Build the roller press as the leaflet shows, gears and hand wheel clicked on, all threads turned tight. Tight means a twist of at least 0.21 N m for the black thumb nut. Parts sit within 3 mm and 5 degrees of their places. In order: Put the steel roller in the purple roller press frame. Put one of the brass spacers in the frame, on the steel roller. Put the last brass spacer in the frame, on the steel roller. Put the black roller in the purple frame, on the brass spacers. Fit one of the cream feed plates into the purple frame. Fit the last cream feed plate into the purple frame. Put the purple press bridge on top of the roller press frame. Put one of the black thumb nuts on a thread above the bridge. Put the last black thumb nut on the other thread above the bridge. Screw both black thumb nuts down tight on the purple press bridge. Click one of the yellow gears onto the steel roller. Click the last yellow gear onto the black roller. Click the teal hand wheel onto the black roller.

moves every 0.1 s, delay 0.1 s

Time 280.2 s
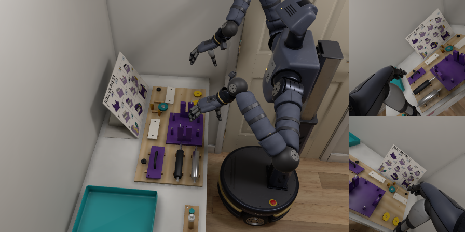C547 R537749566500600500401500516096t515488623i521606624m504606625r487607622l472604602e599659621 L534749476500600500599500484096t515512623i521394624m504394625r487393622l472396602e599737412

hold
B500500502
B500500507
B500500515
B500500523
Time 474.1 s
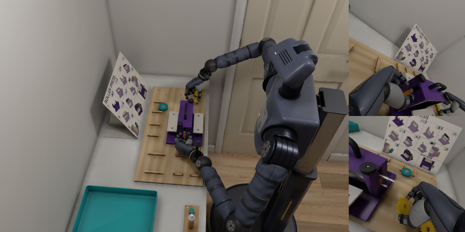C547 R526822577505593463401511513026t515517624i514573625m507544564r491541557l479540552e623750603 L512810502511517598598483492013t515473624i515433625m506456574r490460566l479461560e562799380

R487502494465504501500t501512498i502488498m500501499l500501499
R487503491465503502500i502488498r500501499l500501499
R489504489466503502500r500501499
R491504486469503502500r500502499
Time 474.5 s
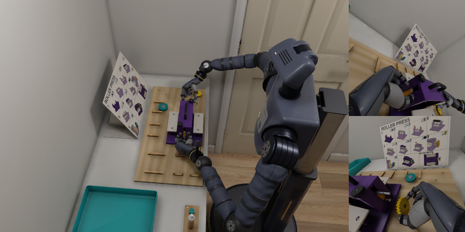C547 R520822573501561421402516511028t515517624i515573625m507545562r490542556l478542551e620767597 L512810502511517598598483492013t515473624i515433625m506456574r490460566l479461560e562799380

R493503485477503502500
R496502487486502501500
R499501490493501500500
R500500493
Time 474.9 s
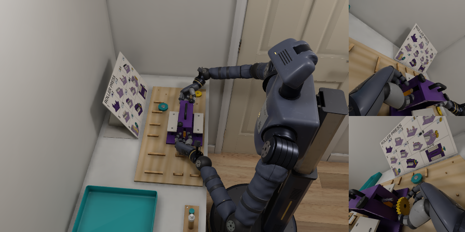C547 R517822566497535406402517509028t515517624i515573625m507545562r490543556l478542551e616780589 L512810502511517598598483492013t515473624i515433625m506456574r490460566l479461560e562799380

hold
R500500499
hold
hold
R500500496499499500500
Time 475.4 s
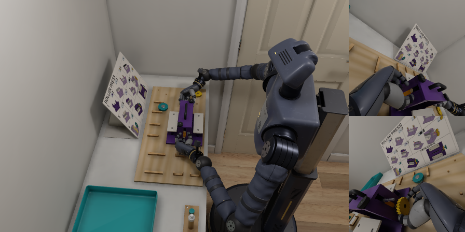C547 R517822565497534406402517509028t515517624i515573625m507545562r490543556l478542551e616781588 L512810502511517598598483492013t515473624i515433625m506456574r490460566l479461560e562799380

R499500492
R499500491
R499500491
R500500493
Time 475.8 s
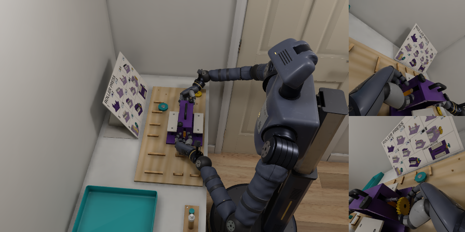C547 R517822562498533406402517508028t515517624i515573625m507545562r490543556l478542551e616781588 L512810502511517598598483492013t515473624i515433625m506456574r490460566l479461560e562799380

R500500496
R500500498
hold
hold
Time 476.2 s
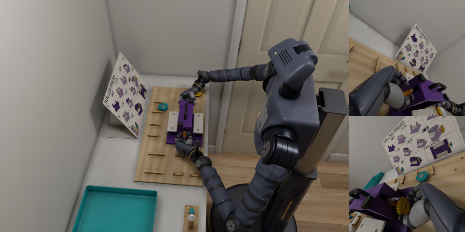C547 R517822560498533406402517508028t515517624i515573625m507545562r490543556l478542551e616781588 L512810502511517598598483492013t515473624i515433625m506456574r490460566l479461560e562799380

hold
R500500497 L500499502
R500500494t500509499i501491499 L500499504
R500500495t500503500i500497500 L500500506
R499500497t500499500i500501500 L500500505
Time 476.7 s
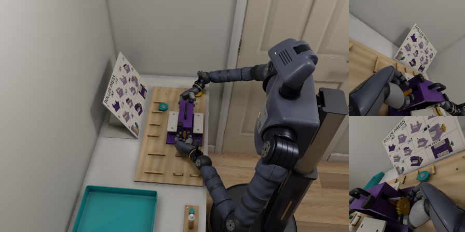C547 R517822559498533406402517509028t514517624i515574626m507545562r490543556l478542551e617782587 L512810503511517598598483492013t515473624i515433625m506456574r490460566l479461560e562799381

Rt500498500i500502500 L501500504
R500500500t500497500i500503500 Li500499500
R501500506t500496500i500504500
R501500510t501506500i501494500m500498512r500497510l501497509
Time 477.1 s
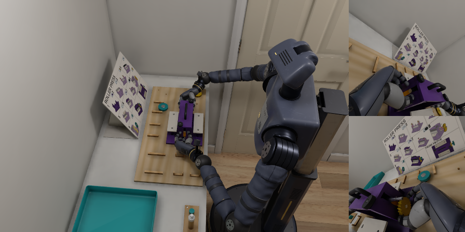C547 R517822558498533406402517508032t514514624i514576626m507545562r490543556l478542551e617782587 L512810504511517598598483491014t515474624i515433625m506456574r490460566l479461560e562799381

R501500511t501512500i501494500
R501501510i501494500r500498508
Rt500505500i500499500
Rt500503499i500494499
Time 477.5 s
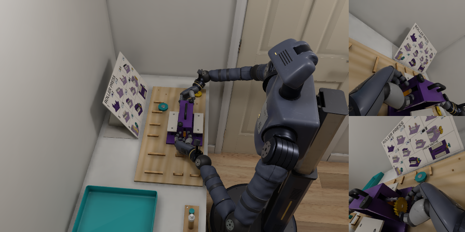C547 R517822562498533406402517508019t515524625i515572626m507543574r490540566l479539559e616781588 L512810504512517598598483491014t515474624i515433625m506456574r490460566l479461560e562799381

Rt501508498i501489498m500500498r500500498l500501499 Li499499501
Rt500501500i500497500m500501500r500500501l500501500
R500500500t500507499i500493499m500500499r500500499l500500499
R500500499t499497501i499504501m500500501r500500501l500500501 Li500498500
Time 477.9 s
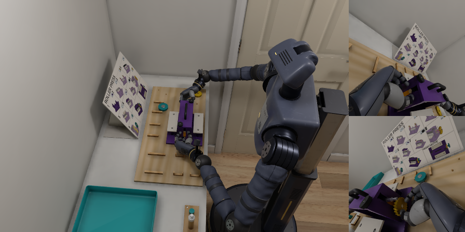C547 R517822562498533406402517508012t515528624i516565625m507544573r490540566l479539559e616781588 L512810504511517598598483492014t515474624i515434626m506456574r490460566l479461560e562799381

R499501497 L501500506
R499501495 L501500509i500497500
R499501493e501498501 L502500511
R499501490t501497501i500504501 L503500513t501498501i500497501
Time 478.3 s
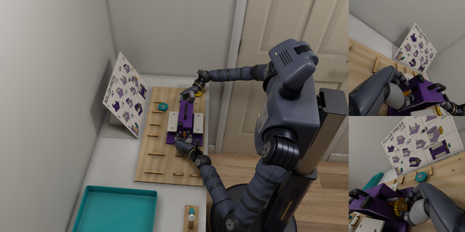C547 R517822562497534406402517509012t514528624i515565625m507543574r490540566l478539560e616781588 L512810504511517598598483492015t514475624i515433625m506456574r490460566l479461560e562799382

R499501488t502496501i500505501 L503500516t501498500i500499500
R499502485i500506501 L503500518t501491499i501507499m500500498r500500499l500500498
Ri500507501 Lt502485496i502513496m500500497r500500497l501500497
Rt504495501 Lt502480495i502516495m500500497
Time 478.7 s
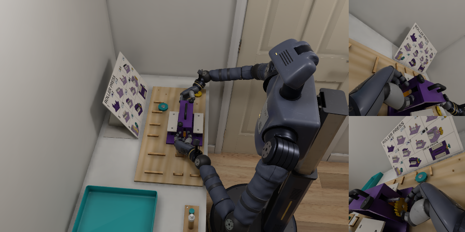C547 R517821561497535406402517510012t513527624i515565625m507543574r490540566l478539560e617780588 L512810504512517598598483491014t514475624i515436625m506456573r490460565l479461559e561799382

Ri500508501 Lt503483496i502510497m500500497r500500497l501499497
Rt504494501 L501501516t503505503i498487504m500500502r500500502l500500502
Rt505494502i500508502 Lt504511504i497482505m500500502r500500502l500500502
R499502489t505493502i500509502 L502500511t505513504i497479505
